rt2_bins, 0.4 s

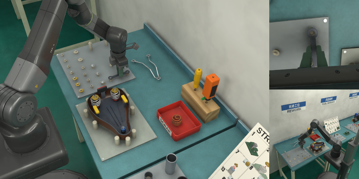R 552 251 28, 0 0 -100, -1 -100 0, 11. Base. Camera 145 -737 1002, 31 63 -72, 89 -45 -1

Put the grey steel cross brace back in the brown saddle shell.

0 122 124 176 128 128 128 255 128 128 128
